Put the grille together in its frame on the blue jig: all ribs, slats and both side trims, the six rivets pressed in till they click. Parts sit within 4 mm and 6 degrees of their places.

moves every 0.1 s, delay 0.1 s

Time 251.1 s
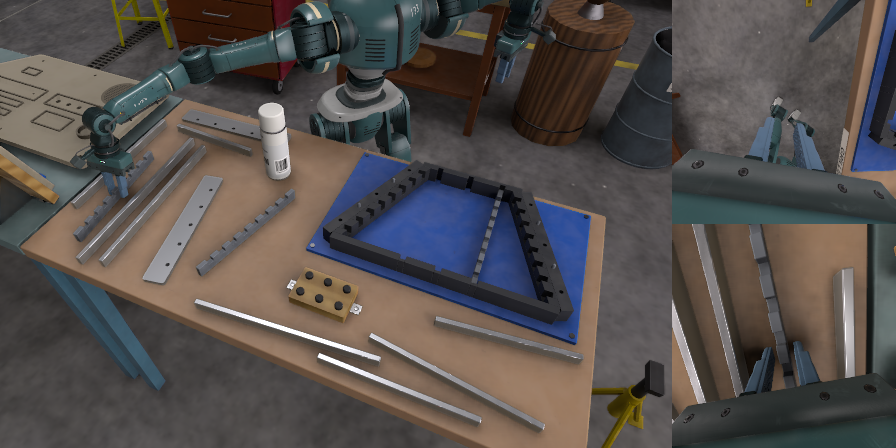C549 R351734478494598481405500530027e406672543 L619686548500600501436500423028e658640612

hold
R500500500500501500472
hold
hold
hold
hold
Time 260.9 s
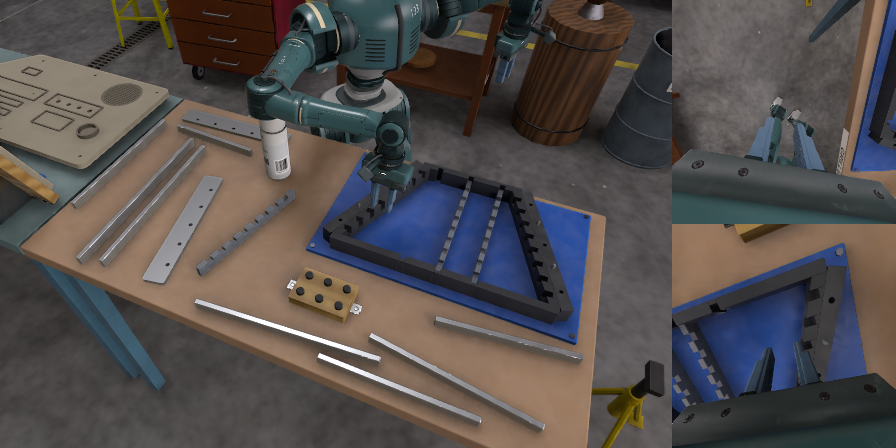C549 R523710446495599490413501549028e456655480 L619686548500600501436500423028e658640612

R447500500502503499500
R446500500502503499500
R446500500502503499500
R447501500502503500500
R447501500502503500500
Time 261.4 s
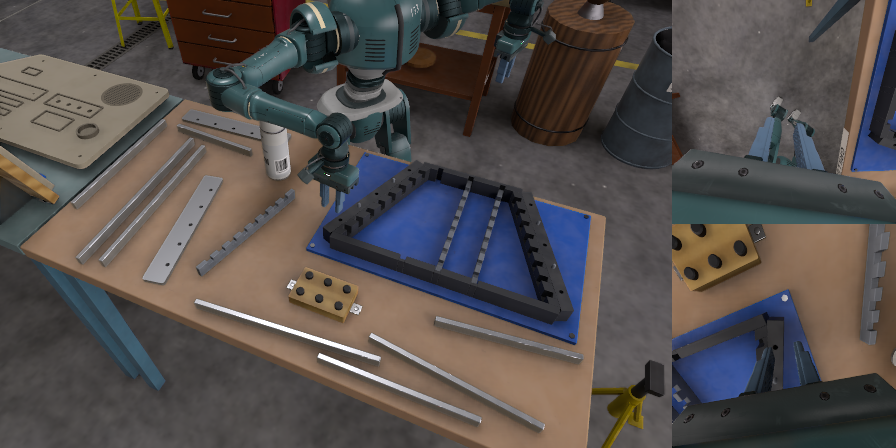C549 R493710446497600494416500554028e433657493 L619686548500600501436500423028e658640612

R446500501502503499500
R446499501502504499500
R447500500502504499500
R447502500503503499500
R448505500502503499500
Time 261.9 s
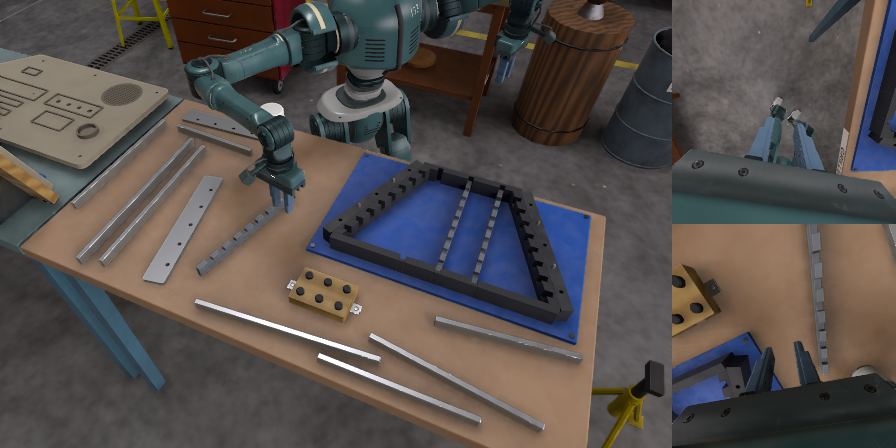C549 R463711446499600499419500559028e419659508 L619686548500600501436500423028e658640612

R453513500501503499500
R461521500501502499500
R476524500501501500500
R490522500
R497513500
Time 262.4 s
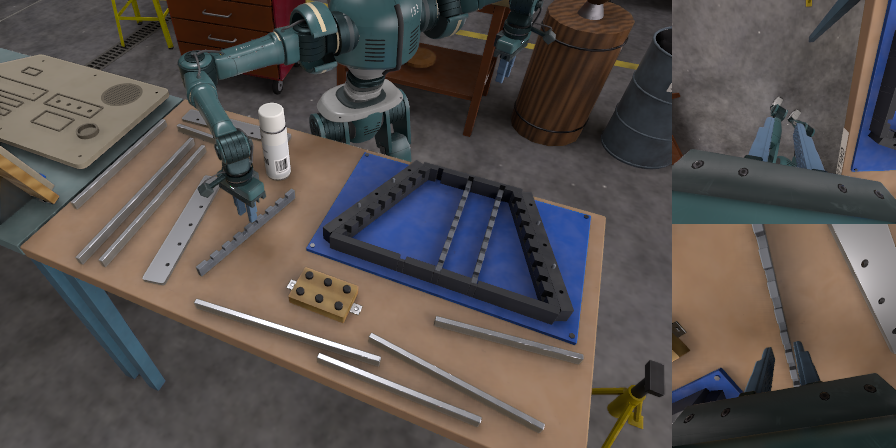C549 R446721446501600500421500562028e415660514 L619686548500600501436500423028e658640612

R499504500
hold
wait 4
R501500499
hold
hold
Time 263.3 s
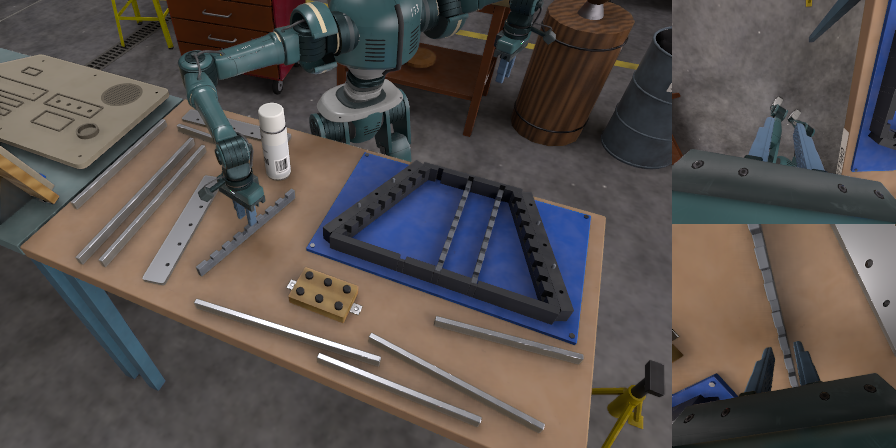C549 R446722446500600500421500562028e415660514 L619686548500600501436500423028e658640612

hold
R500506500
R501514500
R501519500
R500521500
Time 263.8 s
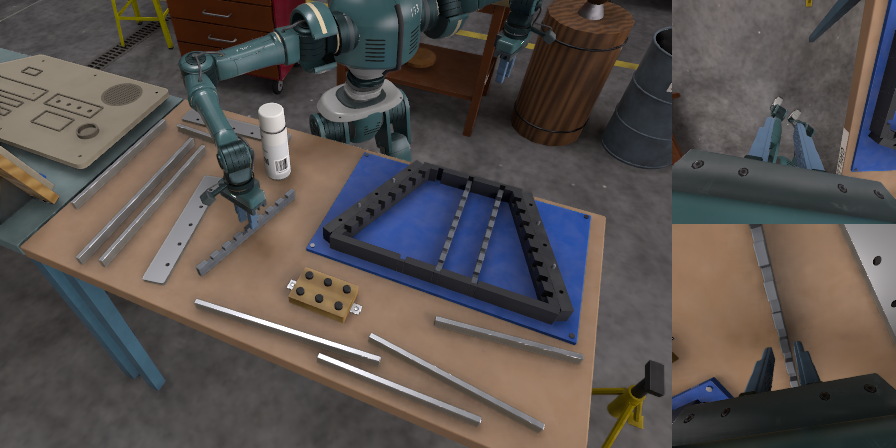C549 R447727446500600500421500562028e415660513 L619686548500600501436500423028e658640612

R500519500
R501515500
R501508500
hold
hold
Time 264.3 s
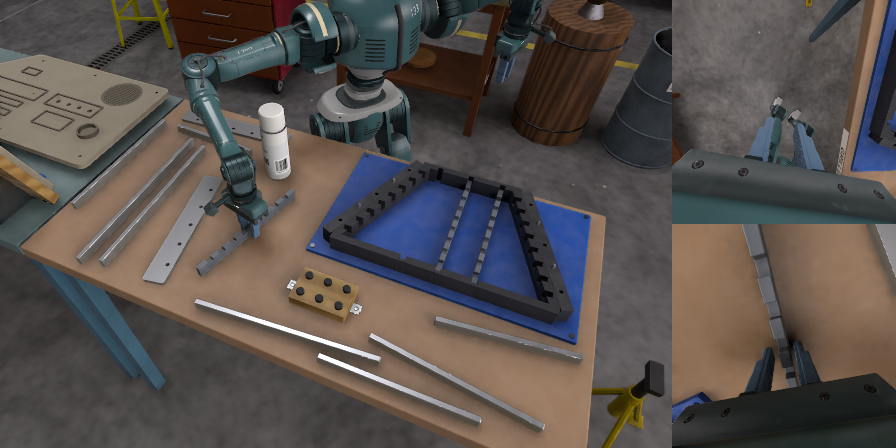C549 R447734446500600500422500562028e416661512 L619686548500600501436500423028e658640612

R500500500500500500472
hold
hold
hold
hold
hold
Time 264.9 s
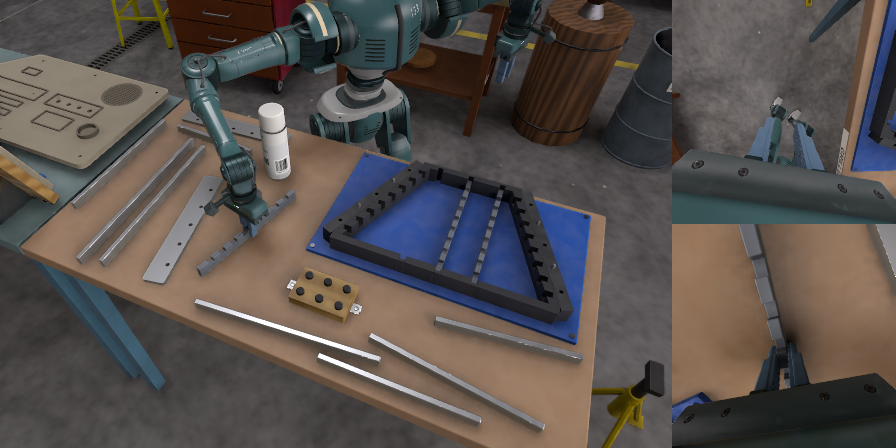C549 R447734446500600500422500562012e416661512 L619686548500600501436500423028e658640612

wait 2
R500488500
R500475500
R504462500
R510455501
R523458502501498500500
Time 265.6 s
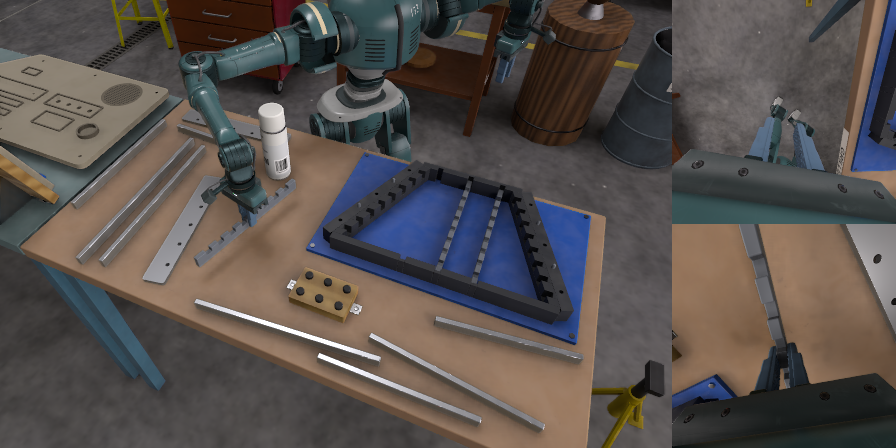C549 R449719446500600500421500562012e415660514 L619686548500600501436500423028e658640612

R538467503501497500500
R549480503500497500500
R554491503500497500500e516494478 Le500500500
R555498503500496500500
R555499503500496499500
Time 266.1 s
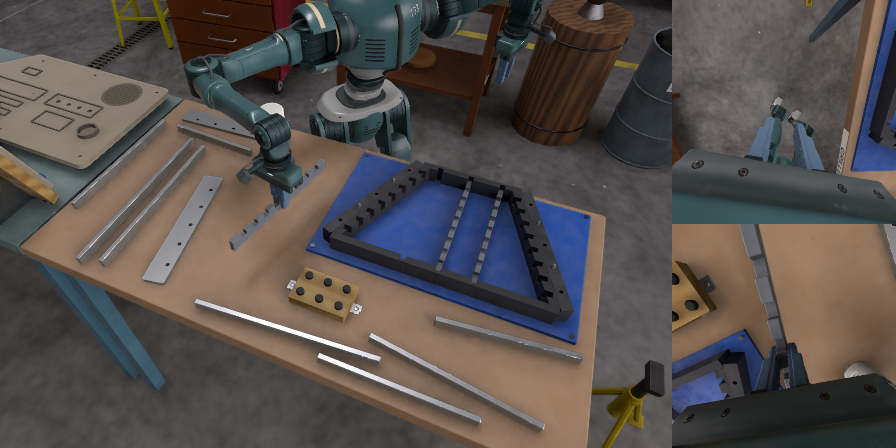C549 R475708448500600500418500557012e423657503 L619686548500600501436500423028e658640612

R555501505500496499500
R555500504500496500500
R556500504500496500500
R556500504500496499500e535495475
R555500504500496499500e537493477
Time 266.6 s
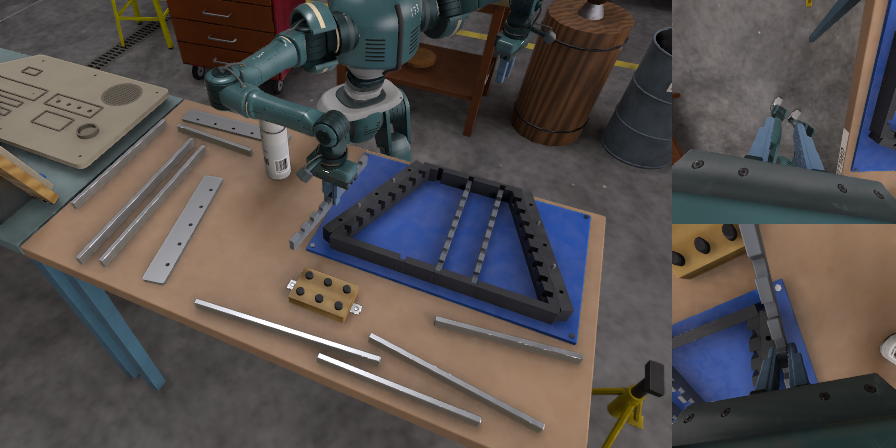C549 R505709451500600501414500550012e440656488 L619686548500600501436500423028e658640612

R554499504500497500500
R555499504500497500500
R556500504500496499500
R555500504499496499500
R554501504499496500500
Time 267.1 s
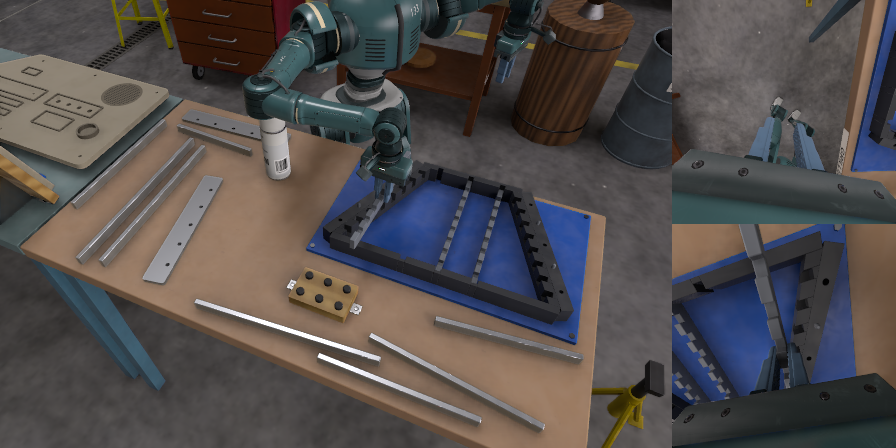C549 R536709453500600501410500544012e465654478 L619686548500600501436500423028e658640612

R552504504500496500500
R547508504500497500500
R533512503
R518515501500499499500
R507510500500499499500
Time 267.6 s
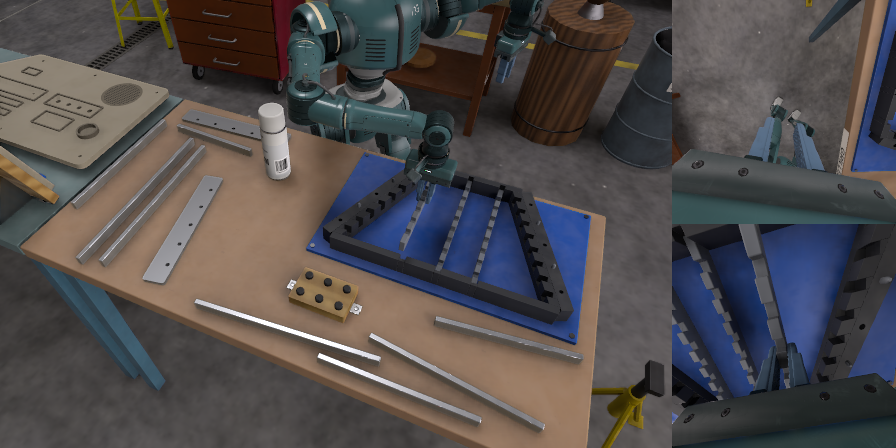C549 R557714455500600501408499540012e485657476 L619686548500600501436500423028e658640612

hold
hold
R499500500
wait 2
R500500500
hold
R500501500
R499507500
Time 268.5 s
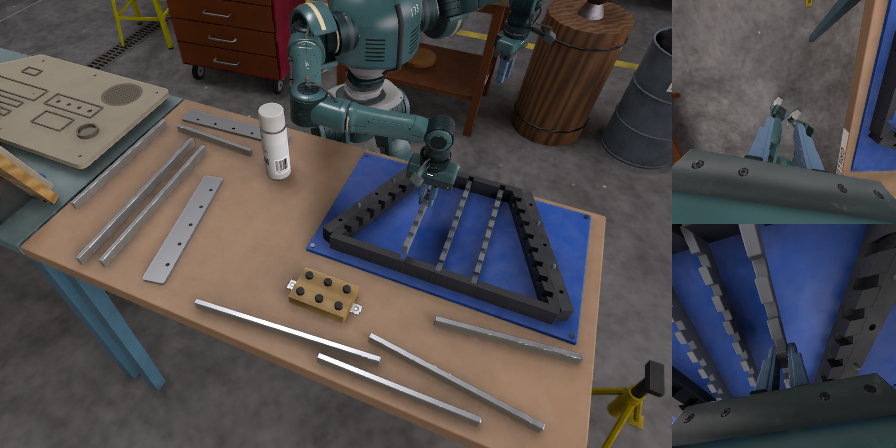C549 R557715455500600501408500540012e485657476 L619686548500600501436500423028e658640612

R498512499
R498512499
R500508500
R501504502
R501503502
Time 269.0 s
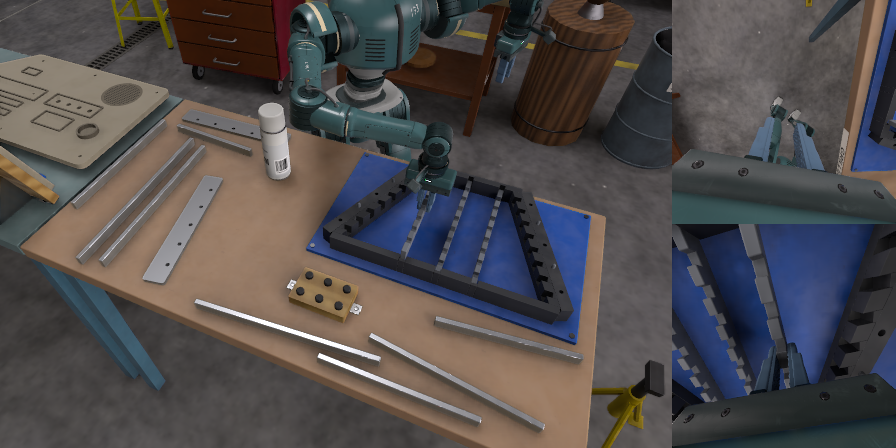C549 R557720455500600500408500540012e485660476 L619686548500600501436500423028e658640612

R501502501
R500503500500501500500
R500505500
R500507499500500500500
R500512499
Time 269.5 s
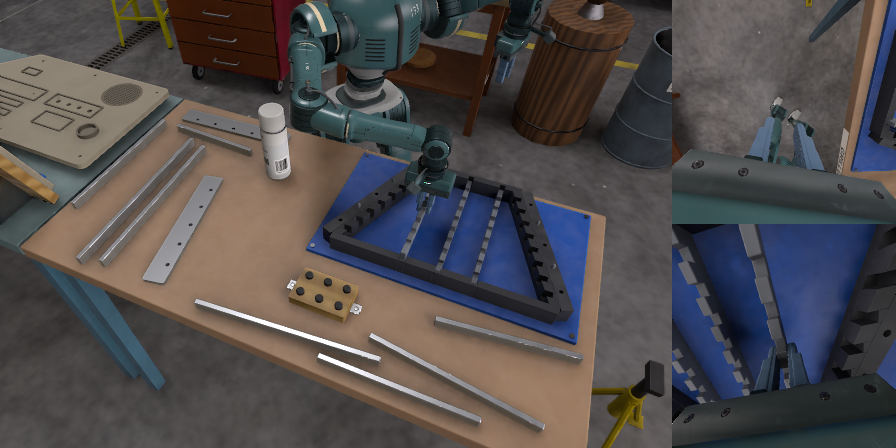C549 R557723455500600501408500540012e485661476 L619686548500600501436500423028e658640612

R500516500
R500518500
R500516500
R500509500
hold
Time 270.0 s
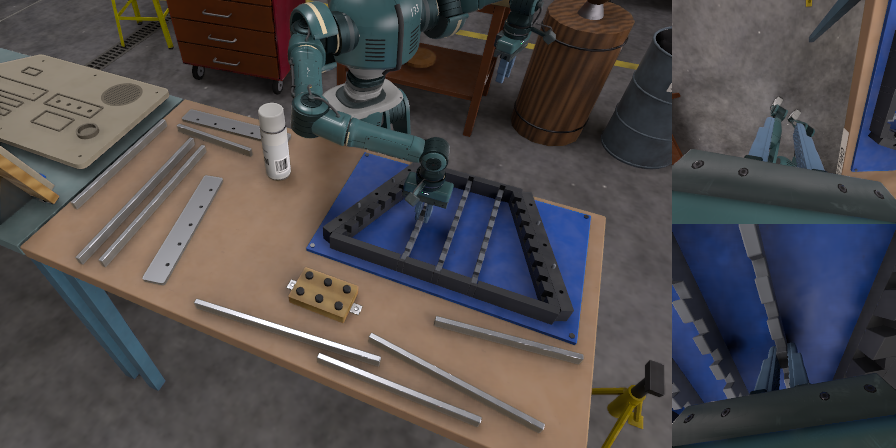C549 R557731455500600500408500540012e486665476 L619686548500600501436500423028e658640612

hold
R500501500500500500516
hold
hold
hold
hold
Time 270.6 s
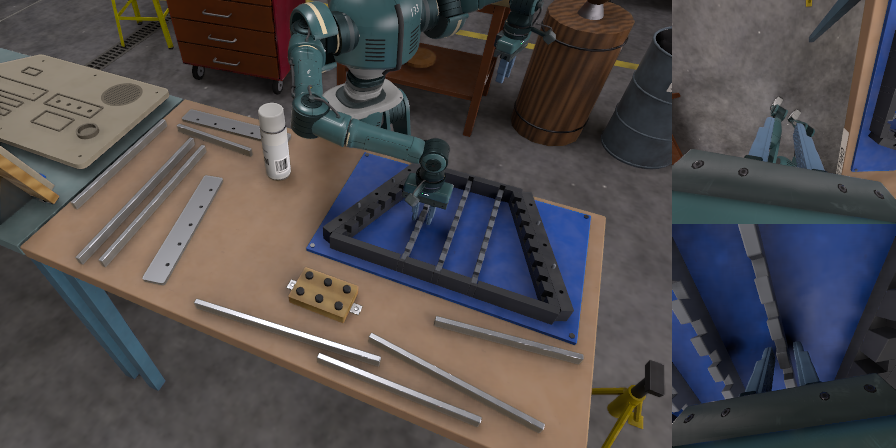C549 R557731455500600500408500540028e486665476 L619686548500600501436500423028e658640612

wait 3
R500488500
R499476500
R495466501
R488460502e485479500
R472465503e471480501
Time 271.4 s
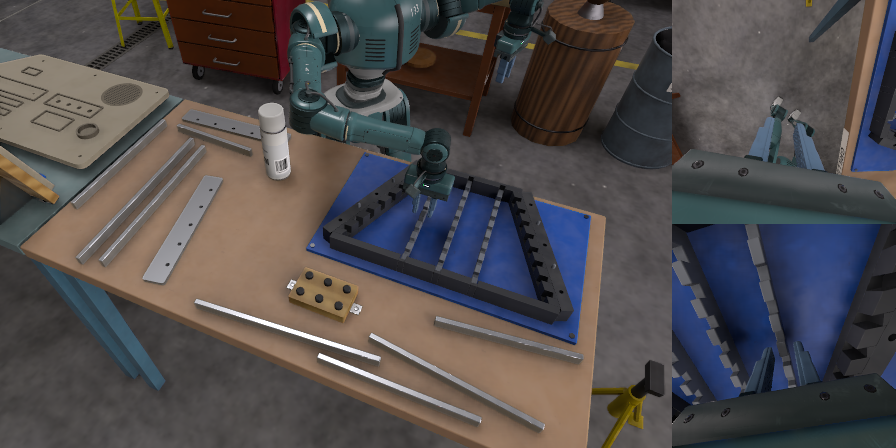C549 R556720455500600500408500540028e482658476 L619686548500600501436500423028e658640612

R458476505
R451488506
R448494506
R447499506
R447500506
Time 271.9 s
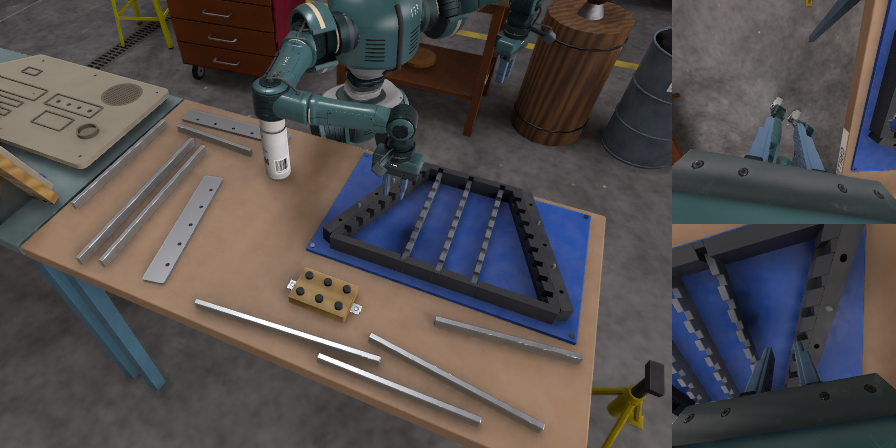C549 R531710458500600500408500540028e456655480 L619686548500600501436500423028e658640612

R447500506
R447500506
R447501506
R448501506
R448500507
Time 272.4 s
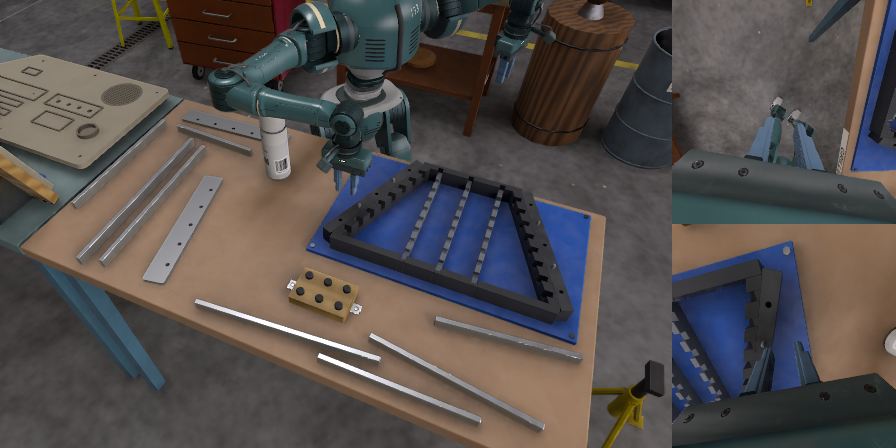C549 R502710461500600500408500540028e431657495 L619686548500600501436500423028e658640612

R447500508
R447500509
R448500510
R449500511
R449500512
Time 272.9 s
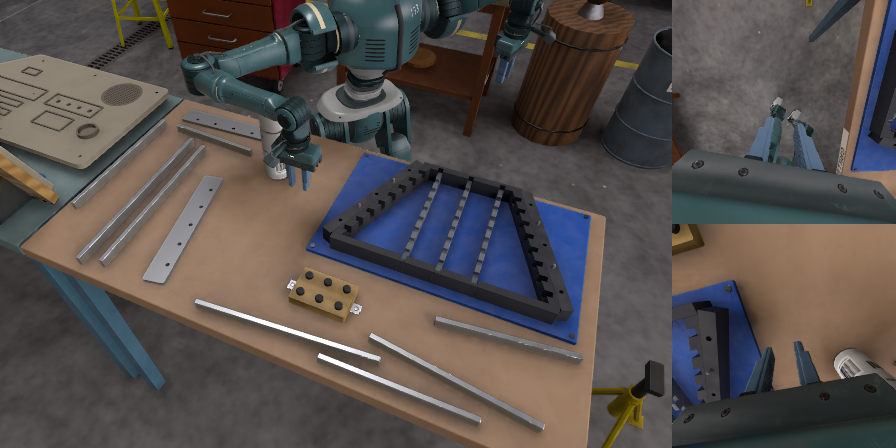C549 R473710466501600500408500540028e414660517 L619686548500600501436500423028e658640612

R448500513e482507543
R448500514500499501500e485510543
R449500515
R450500516
R450500517
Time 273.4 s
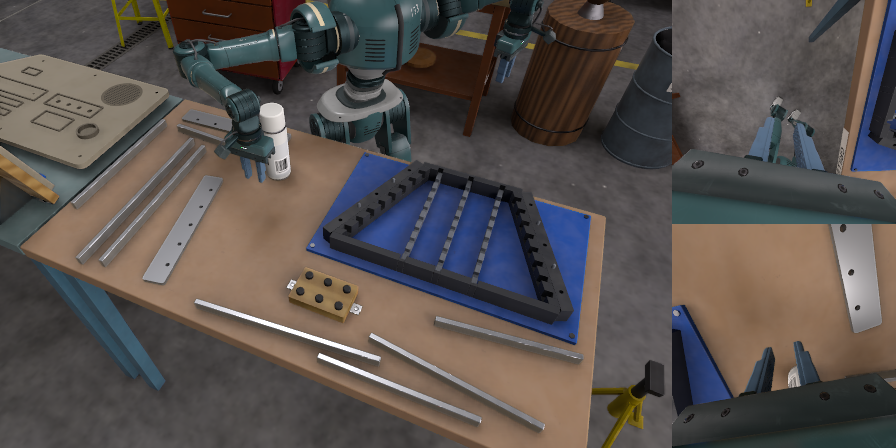C549 R444710473500600500408500539028e405663540 L619686548500600501436500423028e658640612

R450500518
R450500519e498506536
R451500520e500505532
R451500521e501502529
R452500522e502501526
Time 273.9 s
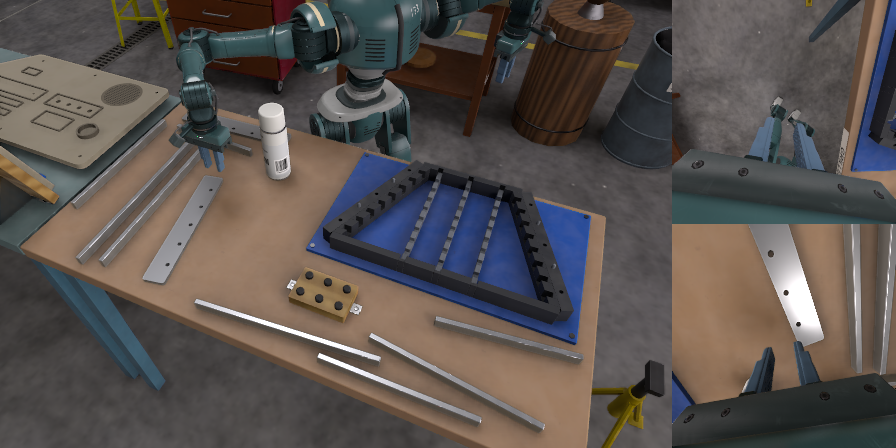C549 R417710484500600500408500539028e405665559 L619686548500600501436500423028e658640612

R453500523e503503524
R453500524e503500519
R453500524e503499517
R454500524e503499515
R453500525e502499510
